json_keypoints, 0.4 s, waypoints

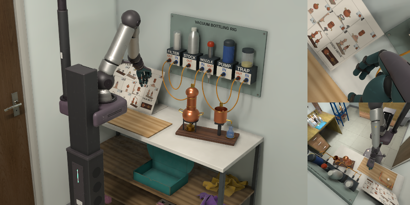R 504 98 267, 4 -12 -99, 96 29 0, 33, tips 15 22 124, 24 71 126, 6 71 125, -10 40 66, -22 39 59. Base. Camera -1630 -1690 1354, 72 57 -40, 63 -78 1
{"arm": {"points": [499.4, 112.3, 386.3, 478.9, 90.4, 267.2, 529.8, 106.1, 267.4], "thumb": [14.7, 22.4, 124.5], "index": [23.7, 70.8, 125.7], "middle": [6.2, 70.6, 124.8], "ring": [-9.9, 40.2, 65.8], "little": [-21.7, 39.1, 59.2]}, "base": [0.0, 0.0, 0.000]}

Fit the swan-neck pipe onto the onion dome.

{"arm": {"points": [529.3, 257.1, 328.6, 503.2, 248.7, 208.7, 556.8, 252.5, 208.8], "thumb": [14.6, 22.5, 124.5], "index": [23.6, 71.4, 125.7], "middle": [6.2, 70.5, 124.9], "little": [-21.4, 38.7, 58.9]}, "base": [-0.1, 0.1, 0.000]}
